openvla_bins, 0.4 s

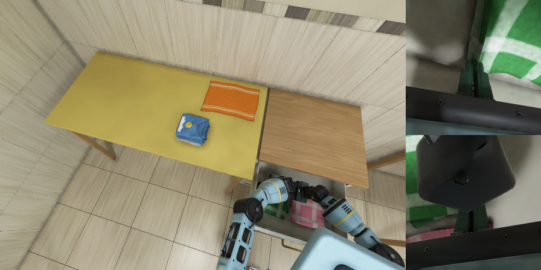R 533 345 1116, -28 22 94, 29 -91 29, 4. L 387 313 1134, -24 25 94, -29 90 -31, 4. Base. Camera 1787, -1 -43 -90

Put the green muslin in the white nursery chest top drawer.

132 121 150 143 130 128 14 132 121 151 142 130 130 1 128 128 128
